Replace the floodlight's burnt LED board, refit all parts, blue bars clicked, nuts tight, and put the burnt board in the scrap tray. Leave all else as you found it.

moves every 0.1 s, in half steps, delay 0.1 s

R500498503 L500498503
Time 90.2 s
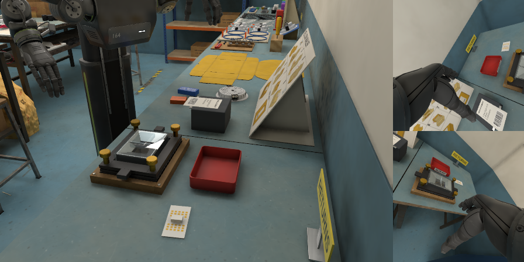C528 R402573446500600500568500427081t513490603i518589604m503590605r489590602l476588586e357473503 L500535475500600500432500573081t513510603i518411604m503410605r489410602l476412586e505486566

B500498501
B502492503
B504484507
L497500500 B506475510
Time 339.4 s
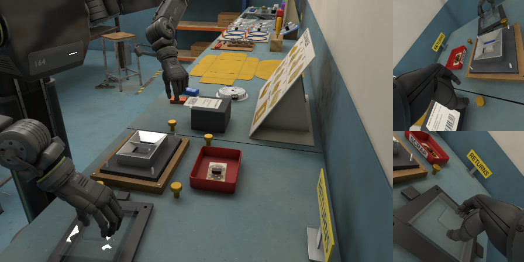C528 R450608358500600500599500488038t514513605i517564605m503564605r489564602l477560592e355542364 L480591468500600500452500588022t513484605i513437605m505463562r492466556l482467550e481520559

R499428508500502500500m501491498
R500416518500504500500
R507422549500508500500
R514444585500510500500e514480498
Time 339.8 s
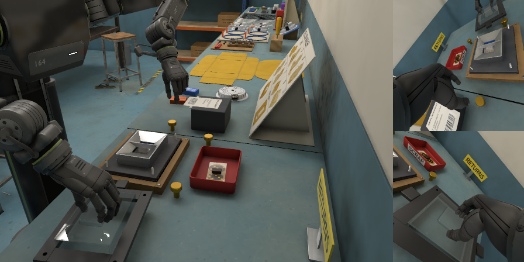C528 R450599359500600500599500487038t514512605i517563606m503563605r489563602l477559592e354539364 L480590468500600500452500588022t513484605i513437605m505463562r492466556l482467550e481520559

R519468614500512500500
R520484627500512500500
R519494630500512500500
R519498630502510499500
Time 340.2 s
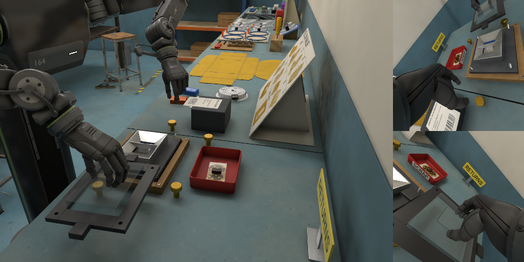C528 R454592378500600499598500480038t514512605i517563606m503563605r489563602l476559592e359538364 L480591469500600500452500588022t513484605i513437605m505463562r492466556l482467550e481520559

R519498630502510499500e576504507
R519498630503510500500
R521496631501508502500t499528493
R519498630501506502500
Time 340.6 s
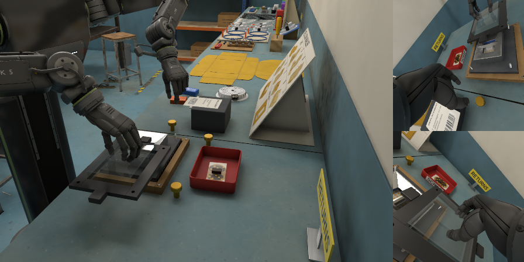C528 R457592396500600500597500475038t514512605i517563606m503563605r489563602l476559592e368538365 L480591469500600500452500588022t513484605i513437605m505463562r492466556l482467550e481520559

R519498622e600506529
R516498609e595484533
R512500586e581470531
R507504565e563466526
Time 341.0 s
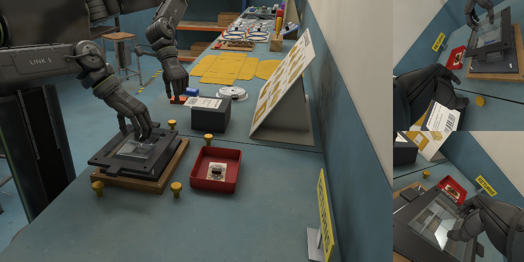C528 R461592419500600500596500472038t512512605i517563606m503563605r489564602l476559592e388537370 L480591469500600500452500588022t513484605i513437605m505463562r492466556l482467550e481520559

R502506537e538476518
R500506518e520484512
Re508490504
hold
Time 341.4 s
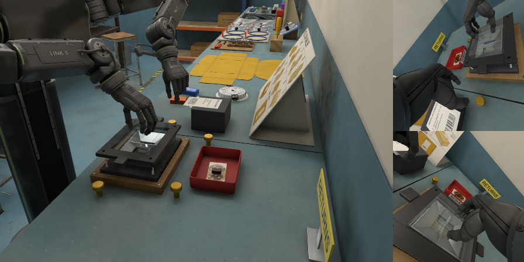C528 R462593425500600500596500472038t512512605i517563606m503564605r489564602l476559592e393534373 L480590469500600500452500588022t513484605i513437605m505463562r492466556l482467550e481520559

hold
hold
hold
R500504500
R500508500
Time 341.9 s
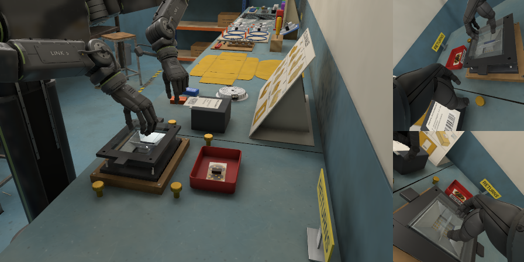C528 R462593426500600500596500472038t512512605i517563606m503564605r489564602l476559592e393534373 L480591469500600500452500588022t513484605i513437605m505463562r492466556l482467550e481520559

R500510500
R500508500
hold
hold
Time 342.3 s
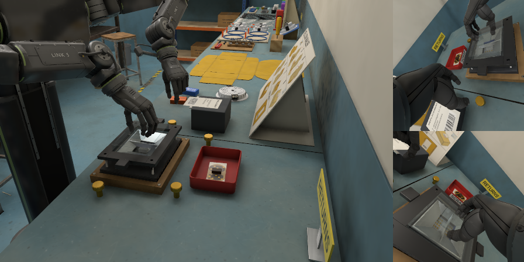C528 R462594425500600500596500472038t512512605i517563605m503563605r489564602l476559592e393535373 L480590469500600500452500588022t513484605i513437605m505463562r492466556l482467550e481520559

hold
hold
Rt501529493
hold
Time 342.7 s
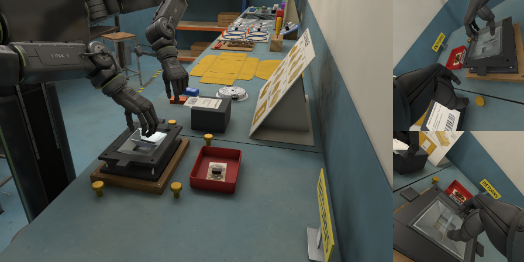C528 R462594425501600500596499472038t512512605i517563605m503563605r489564602l476559592e393535373 L480591469500600500452500588022t513484605i513437605m505463562r492466556l482467550e481520559

hold
R496508501
R496510501
R496514501
R497516500
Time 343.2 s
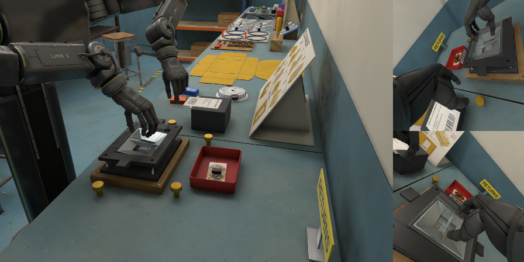C528 R462595425502600500596498472038t512512605i517563605m503563605r489563602l476559592e393535373 L480590469500600500452500588022t513484605i513437605m505463562r492466556l482467550e481520559

R497520500
R496522501
R496526501
R494530499t503529492
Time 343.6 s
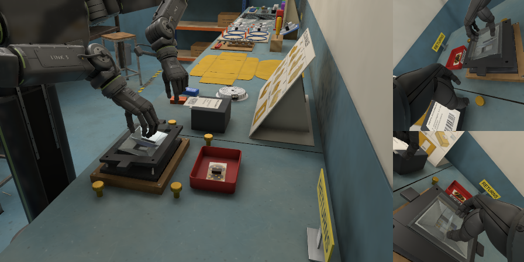C528 R463595425503600500596497472039t512511605i517563605m503563605r489563602l476559592e393536373 L480590469500600500452500588022t513484605i513437605m505463562r492466556l482467550e481520559

R496534501
R496538501
R497540500
R497538500i500489499m500495500r500497500
